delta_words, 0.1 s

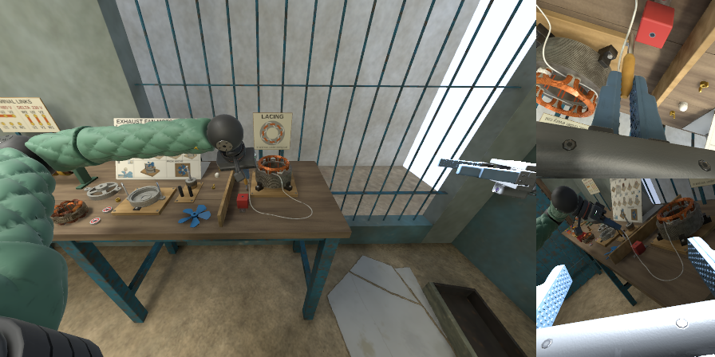R 421 189 354, -87 7 49, 49 29 82, 110. L -80 324 529, 11 87 48, -99 12 1, 10. Camera 493, 0 54 84, 100 -1 0

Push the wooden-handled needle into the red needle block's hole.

R right 0 tipaway 0 L left 6 down 25 away 8 tipaway 2 cw 8 tipleft 5 close 10
